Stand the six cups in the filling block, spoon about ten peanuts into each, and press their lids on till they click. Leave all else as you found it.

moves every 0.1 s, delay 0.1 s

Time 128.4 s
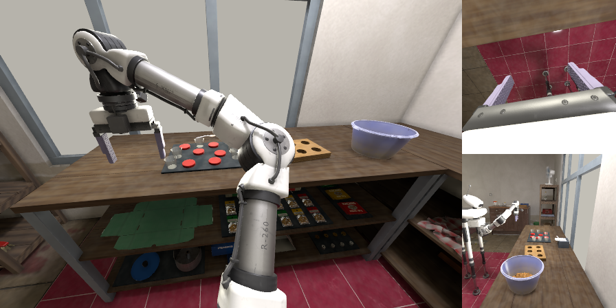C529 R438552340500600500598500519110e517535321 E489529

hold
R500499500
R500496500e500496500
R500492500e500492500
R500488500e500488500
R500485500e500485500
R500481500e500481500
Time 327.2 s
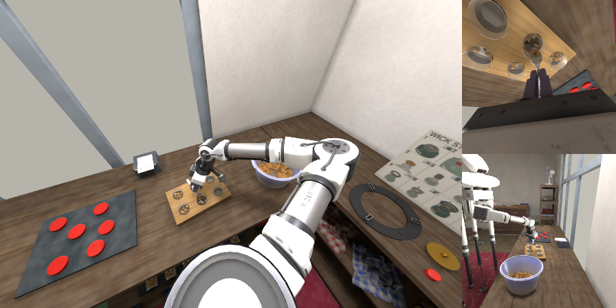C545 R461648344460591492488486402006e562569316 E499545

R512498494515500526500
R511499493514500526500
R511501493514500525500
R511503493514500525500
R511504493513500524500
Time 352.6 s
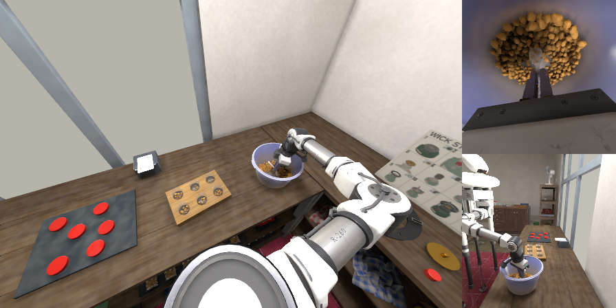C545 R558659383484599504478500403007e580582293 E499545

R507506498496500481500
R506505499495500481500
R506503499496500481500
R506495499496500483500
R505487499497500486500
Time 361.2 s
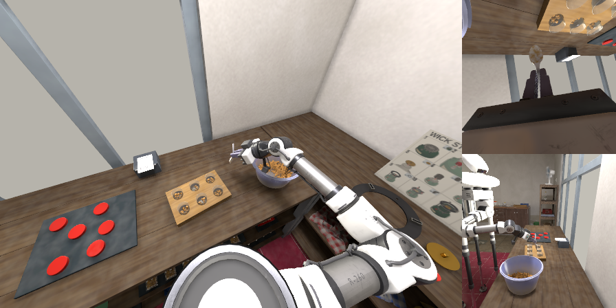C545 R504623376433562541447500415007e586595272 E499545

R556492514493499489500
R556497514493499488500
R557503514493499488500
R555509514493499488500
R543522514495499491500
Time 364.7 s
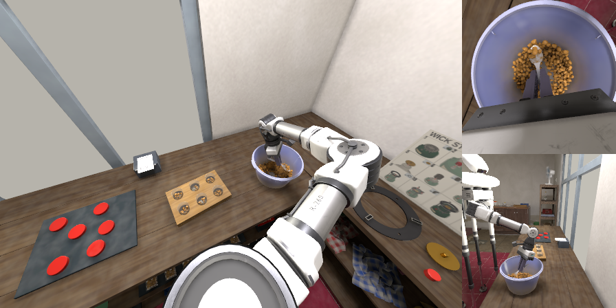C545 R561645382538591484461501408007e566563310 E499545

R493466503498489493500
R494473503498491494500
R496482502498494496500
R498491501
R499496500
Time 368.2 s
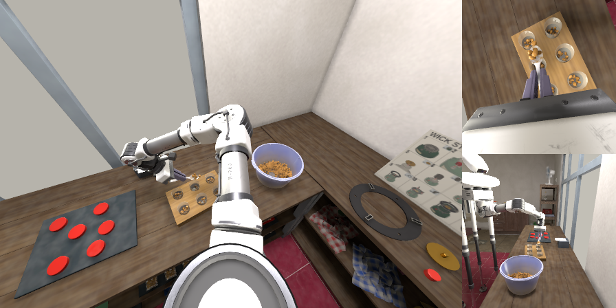C545 R445644355551584518534500406007e499561339 E499545

R489521499499497503500
R504522503498500505500
R509515506497503510500
R507505506495506515500
R505497506493509521500
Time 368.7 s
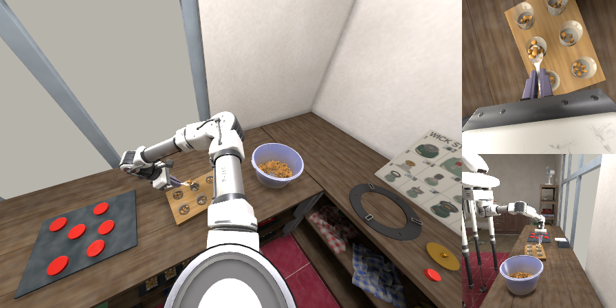C545 R440653355544588517536501407007e498567340 E499545

R506494506493511524500
R509493505494512526500
R512492503494513527500
R513492503495513527500
R512493503497512527500
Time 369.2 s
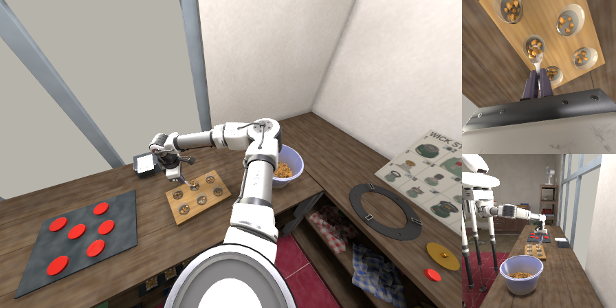C545 R444651357504600502517501401007e527570336 E499545

R511495503498512527500
R511495503499513527500
R511496502501513528500
R511497502502512528500
R511499501503512527500
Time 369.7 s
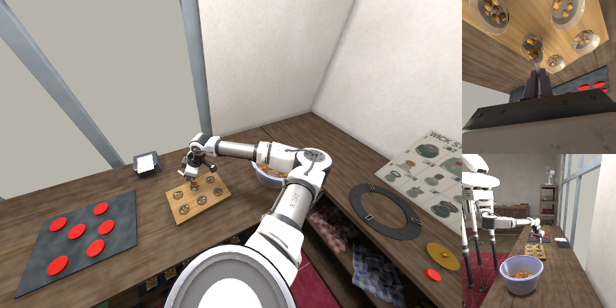C545 R450647359456590504493501400007e558585319 E499545

R511500501504512526500
R510501500506512526500
R511501499507512526500
R510502497508512526500
R510503496508511525500
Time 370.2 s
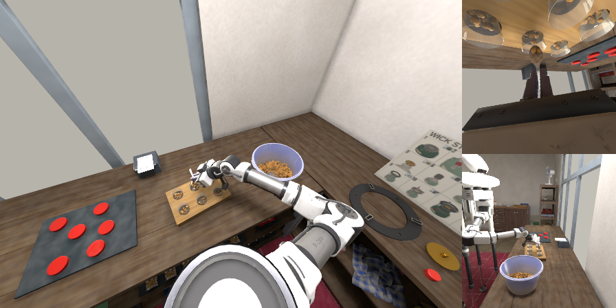C545 R456647359422559524471500404007e574611291 E499545

R508503495508510521500
R506503496507508517500
R504503497506506512500
R503503498504504507500
R501501498502502504500
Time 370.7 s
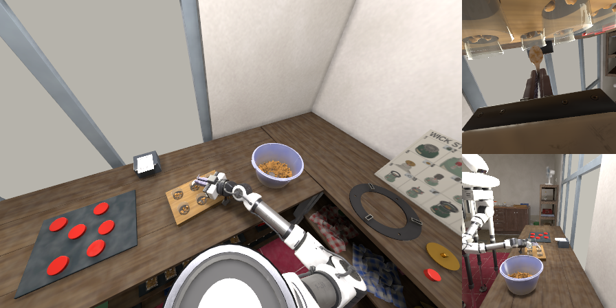C545 R460648357413524544455500411007e571633264 E499545

hold
hold
hold
hold
hold
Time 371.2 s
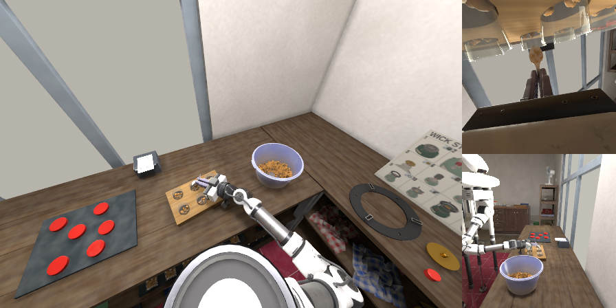C545 R460649357413520546453500412007e569636260 E499545

R499494501498498497500
R499487502497497493500e515476524
R500478504495495489500e519463534
R503473505494495487500e518456537
R516470509494499488500e517455526
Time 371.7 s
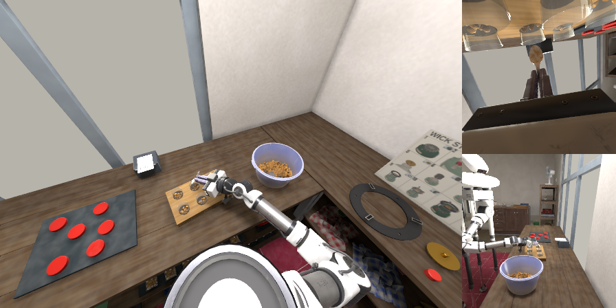C545 R460643358414530541457500410007e574627269 E499545

R530472512495503489500e517459510
R541474515495505490500
R547475516495506491500
R550477517495507491500
R552479518495507491500
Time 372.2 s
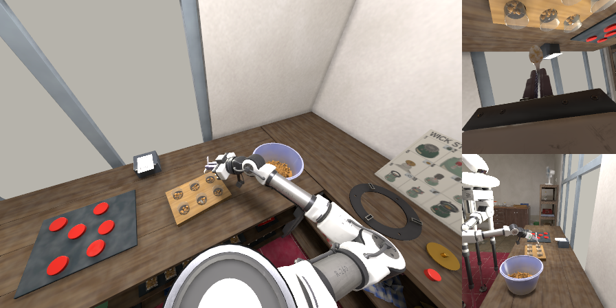C545 R476629364424551540454500411007e583605275 E499545

R553482518495507491500
R553485518494507491500
R554488518494507491500
R554491518494507491500
R555494518494507491500
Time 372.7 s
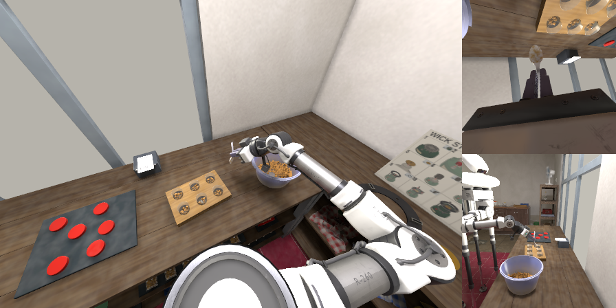C545 R504620374439566543443500418007e587589271 E499545

R555497518493507492500
R555500518493507492500
R555504518493507492500
R556508517493507492500
R553512516493507492500
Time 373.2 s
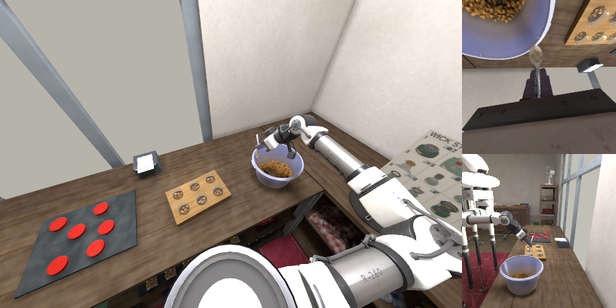C545 R533619383455579541433500426007e587579273 E499545

R540525513495505495500
R526538510498503498500
R512545506501502500500
R502543503502501501500
R498538501
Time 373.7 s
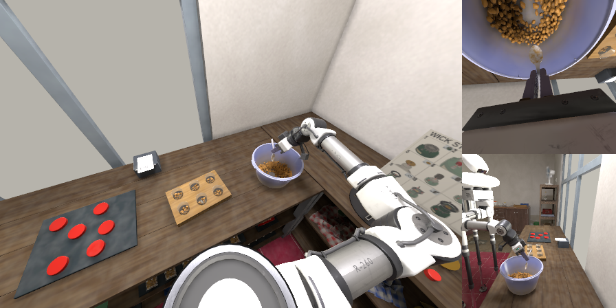C545 R551633390463585538427499432007e586583277 E499545

R499534500501500500500
R501530499
R502526498
R504522496499501499500
R505519494497500498500
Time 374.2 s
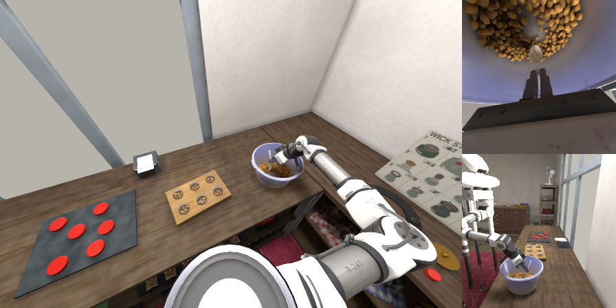C545 R551651389463584540427500432007e585592277 E499545

R505514494493500494500
R504509495490500489500
R504505496487500487500
R504504496486500487500
R504504496485500486500
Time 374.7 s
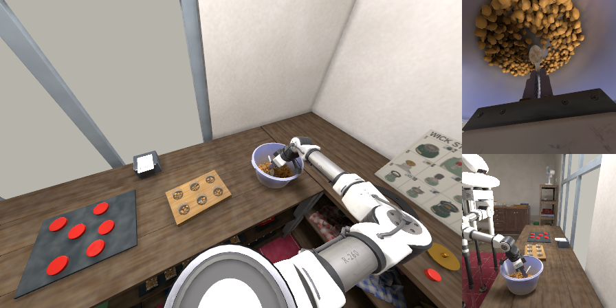C545 R554658387475593528427500432007e584587282 E499545

R504505496485500486500
R505506495486500486500
R506507493486500487500
R508506491486500487500
R509505490486500486500
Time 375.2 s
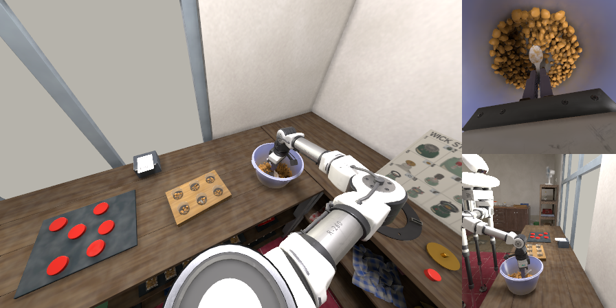C545 R557661384500600500427500432007e575577300 E499545

R509499491487500487500
R507492492488500489500
R505485495490499491500
R502480498492497492500
R501477500493492493500
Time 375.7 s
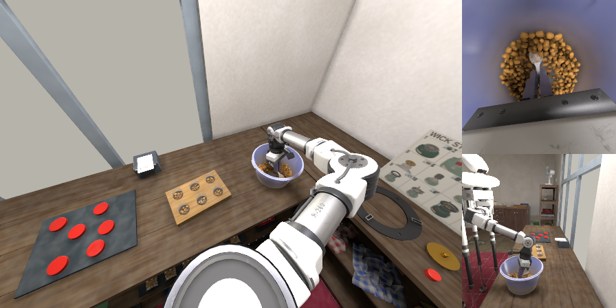C545 R560659380519596481427501431007e569573308 E499545

R499474502494487494500
R499473504495484494500
R498472505496483494500
R497472504496482494500
R495472504497482494500
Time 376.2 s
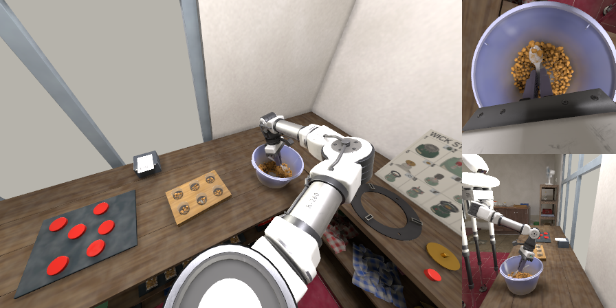C545 R560645381535591478445501417007e565564312 E499545

R495472504497482494500
R495472504498483495500
R496478503498486496500
R497485502499491497500
R498492501499495498500
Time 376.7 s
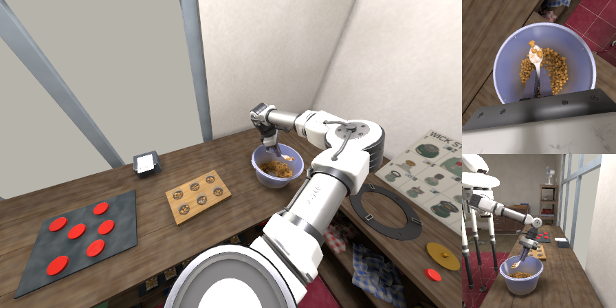C545 R558630383550586487475501403007e562552311 E499545

R499496501
hold
R501500500500500500500
hold
hold
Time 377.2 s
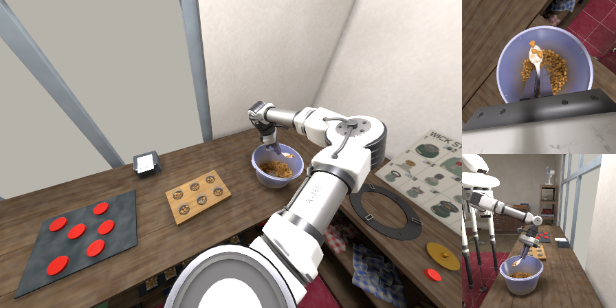C545 R557629383552585489478500403007e561552311 E499545

R493500498
R486500496
R478499493500499500500
R471499490
R462500487
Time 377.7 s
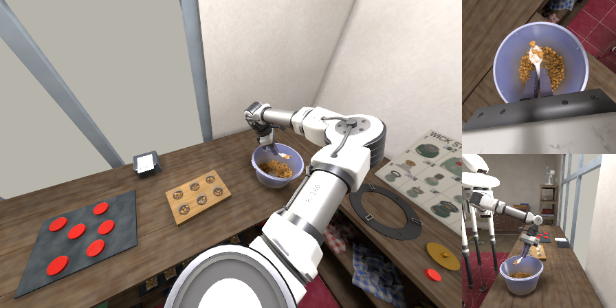C545 R552629382552585489478501402007e561551311 E499545

R456500486e491499508
R453501485500499500500e489500510
R453502484e487501512
R452502484
R452503484
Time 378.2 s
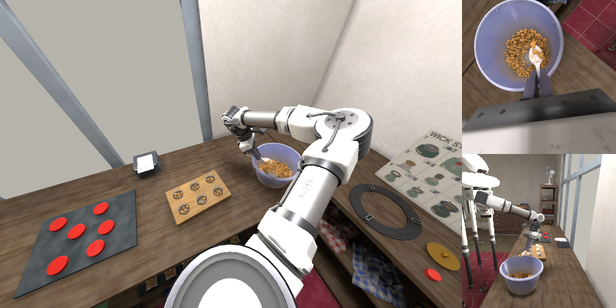C545 R530629374552585490479501402007e556550316 E499545

R453505484500499500500
R453506483
R453506483
R452507484499500500500
R452508485
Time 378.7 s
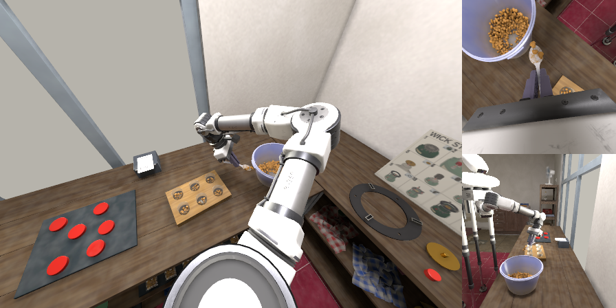C545 R505632365552585490480501402007e545551324 E499545

R453509485500499499500
R453510484
R453511484500499500500
R454511484
R454512484e462505512
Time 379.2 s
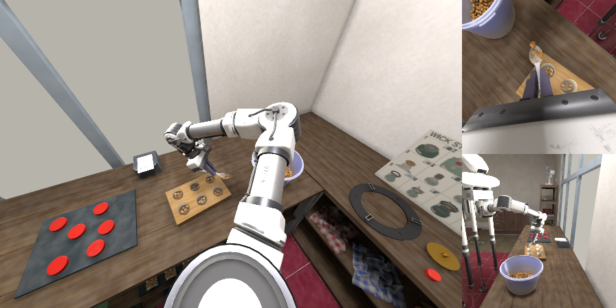C545 R480636357553584491482501402007e528556333 E499545

R454513484500499500500e456501510
R454513485e456506509
R457514485e461510507
R462515486e468513505
R474518489500499502500
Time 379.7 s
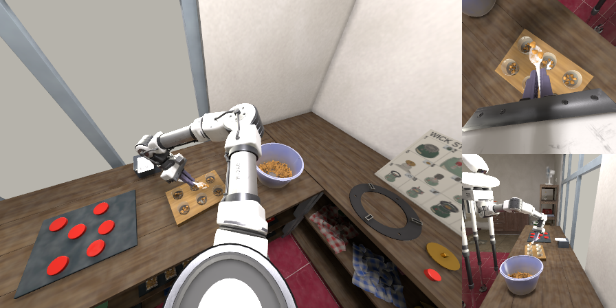C545 R456643349554584491482501402007e507560339 E499545

R488521491500499503500
R501521495501500506500
R509518497502500509500
R510508499503500515500
R507498499503500521500
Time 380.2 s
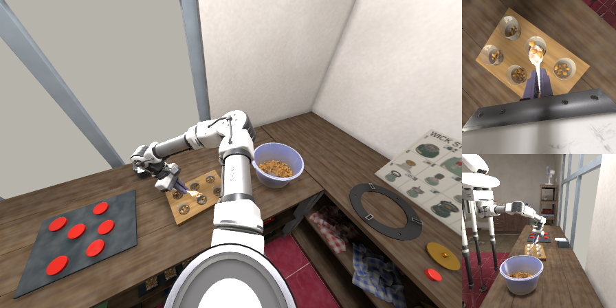C545 R451653345547588493483501401007e506565340 E499545

R507492499504500525500
R509492499505500528500
R511492499505500529500
R512492499505500529500
R512493498505500529500
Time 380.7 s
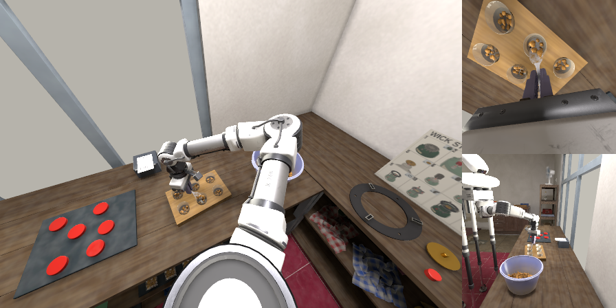C545 R455650344504600500483501401007e538564331 E499545

R512494498505500529500
R513496498504500529500
R513496498504500529500
R513498498505500529500
R513499497505500529500
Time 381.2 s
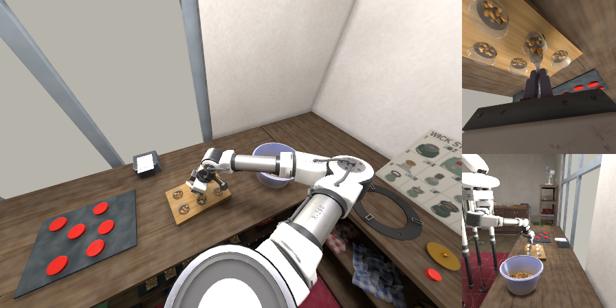C545 R462647343449585509483500401007e576584298 E499545

R513500497504500529500
R513501498504500529500e511567430
R512503498505500528500e497573431
R511504497505499527500e484571437
R510503497505499523500e477560450
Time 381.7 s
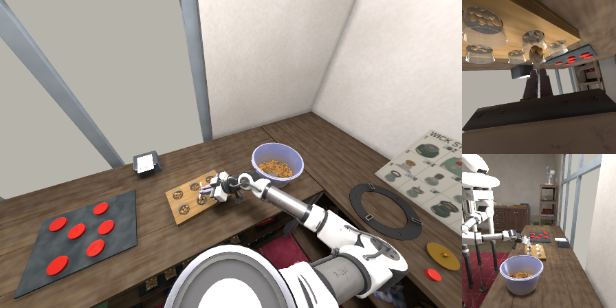C545 R468647342416552515482499402007e582612269 E499545

R508503498504499519500
R505503498503500514500
R503502499502500509500
hold
R501501500500499502500
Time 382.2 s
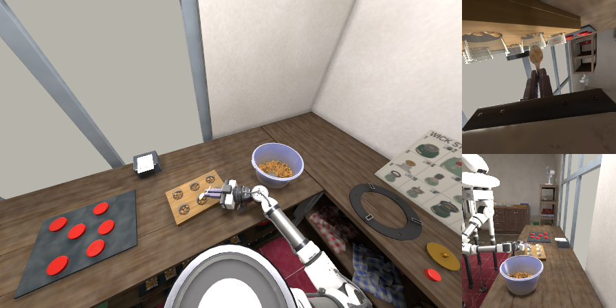C545 R472649341404522518482500402007e571634251 E499545

hold
hold
hold
R498493500499500496500
R497485501498500491500
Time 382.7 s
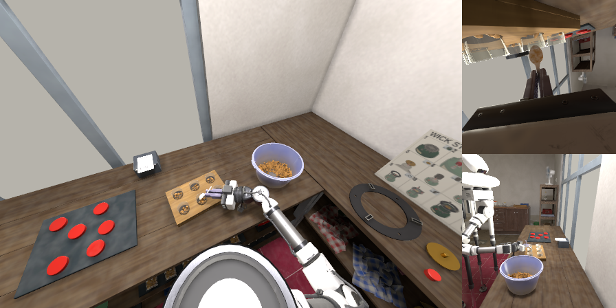C545 R472649341403520517483500401007e570635250 E499545

R495479502498500486500
R492476505498499483500
R486481510497496480500
R481490516497493477500
R477496519498492476500
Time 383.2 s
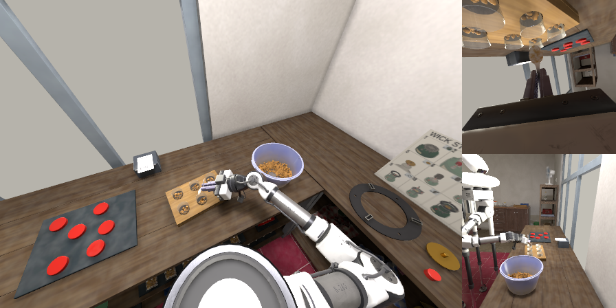C545 R469639343412545513486500401007e581613269 E499545

R477499520498491476500
R477501521499491476500
R478502522500491476500
R478502522501491476500
R479503522502491476500
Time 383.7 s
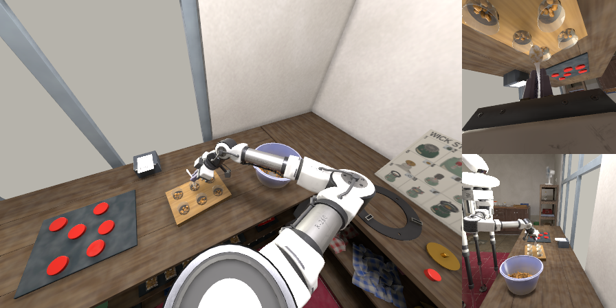C545 R456639353438579498503500400007e570583308 E499545

R479504522503491476500
R479504523504491476500
R479504523504491476500
R479504523505491476500
R479504523506491476500
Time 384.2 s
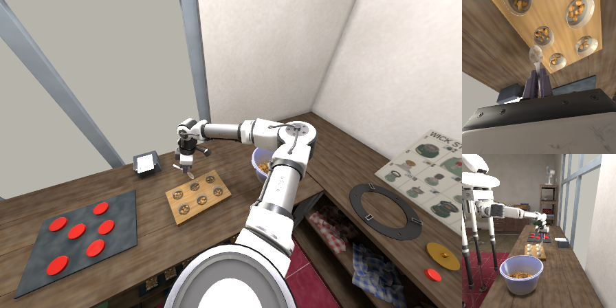C545 R444641367483598496521500402007e532564334 E499545

R479503524507491477500
R479503525508491477500
R480503525508491477500
R479503525509490477500
R479502525510490478500
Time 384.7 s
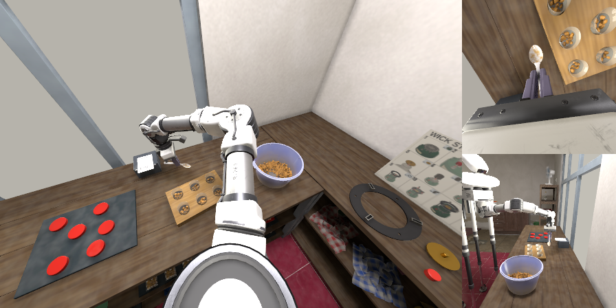C545 R434642378520598508536500407007e502560339 E499545

R479501525510491479500
R481500523510492480500
R485500518508493484500
R490500512506495490500
R497501507504497495500
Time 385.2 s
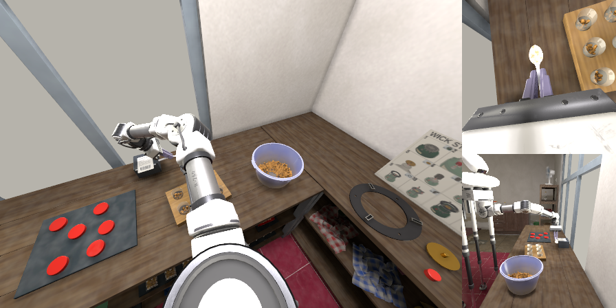C545 R423642390550582528549500413007e471566335 E499545

hold
hold
R500501500
hold
B499502500
B498506500
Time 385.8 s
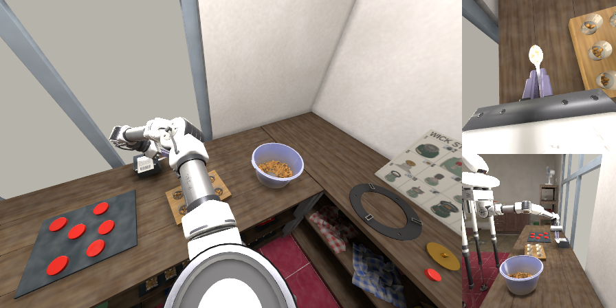C545 R422642392553579532552501414007e467567334 E499545

B497510500
B496515500
B495519500
B494522500
B493526500
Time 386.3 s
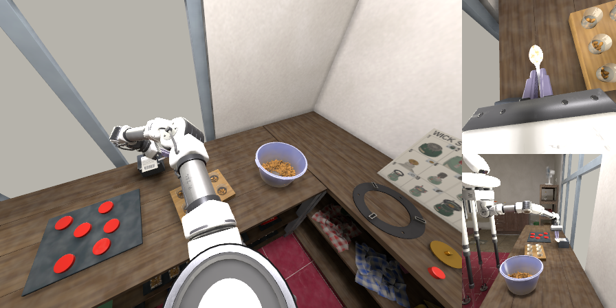C545 R422642392553579532552501414007e468567334 E499545

B491530500
B490533500
B490535500
B490538500
B489540500
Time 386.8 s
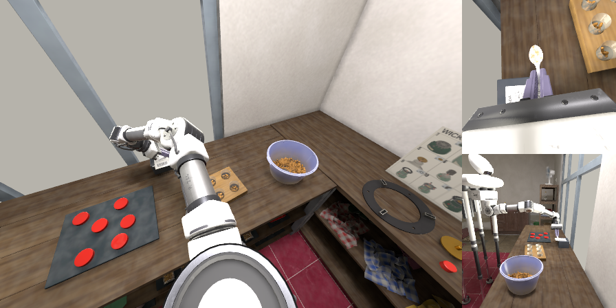C545 R422642392553579532552501414007e468567335 E499545

B488542500
B487544500
B487545500
B487545500
B487545500
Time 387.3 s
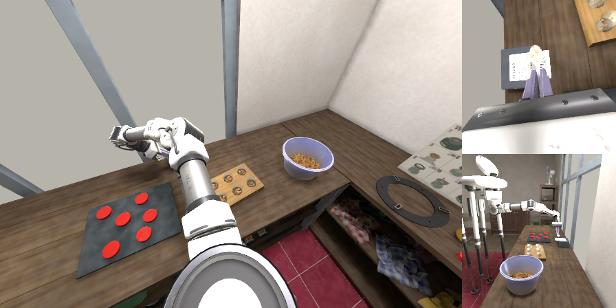C545 R422642392553579532552501414007e468567334 E499545

B487545500
B487545500
B487544500
B488543500
B489541500
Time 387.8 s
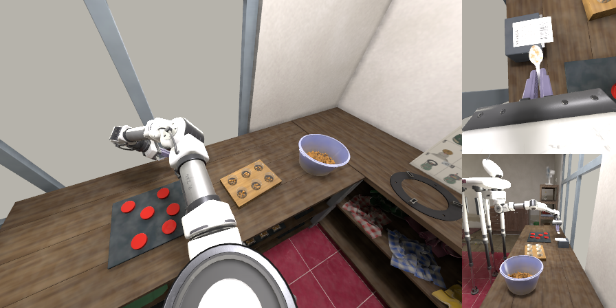C545 R422642392553579532552500414007e468567334 E499545

B489538500
R500500500 B489536500
B490533500
B492530500
B493526500
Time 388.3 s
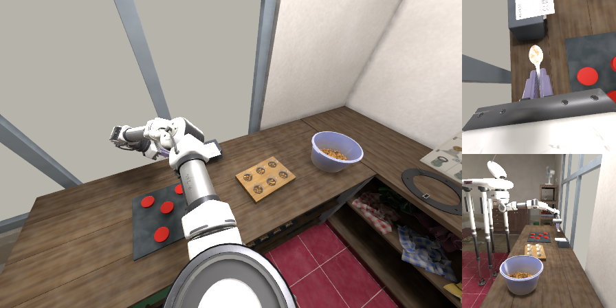C545 R422642392553579532552501414007e468567335 E499545

B493523500
B494519500
B496515500
B497511500
B498507500
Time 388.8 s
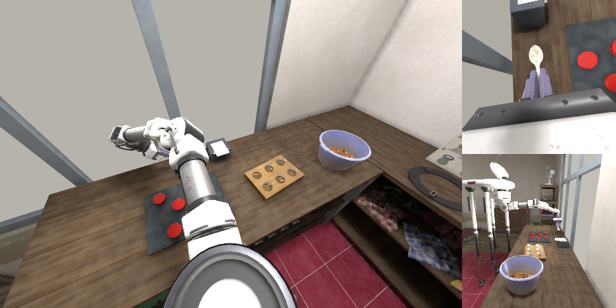C545 R422642392553579532552501414007e467567334 E499545

hold
hold
hold
hold
hold
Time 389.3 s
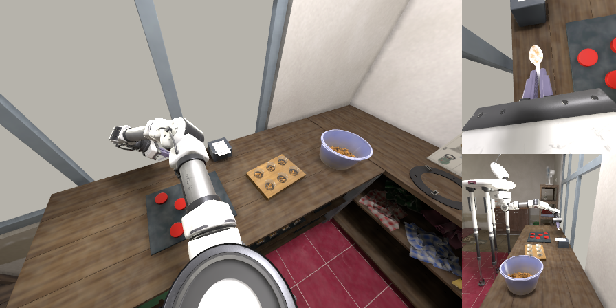C545 R422642392553579532552501414007e468567334 E499545

R499507499
R498516499
R497527499
R497534499
R498537499500500499500
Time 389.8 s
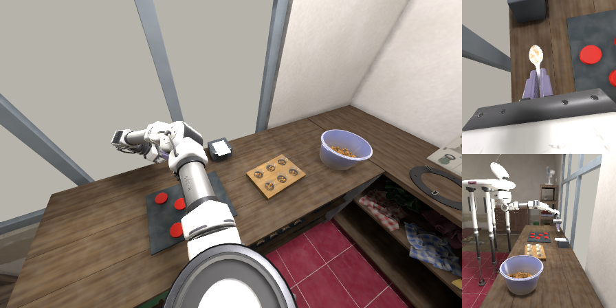C545 R422648392553579532552500414007e466571334 E499545

R500535499
R501529500501500498500
R503522502502500497500
R503518502503500496500
R504516502503500495500
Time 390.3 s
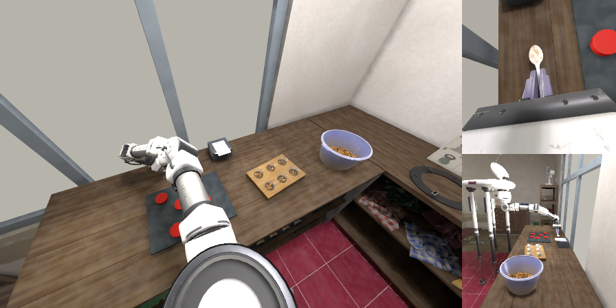C545 R422665392555577533551500414007e461583332 E499545

R504514502503500496500e495518496
R504511502502500497500e498518498
R503508501501500498500e499511498
R501504500501500499524
R500501501501500499500
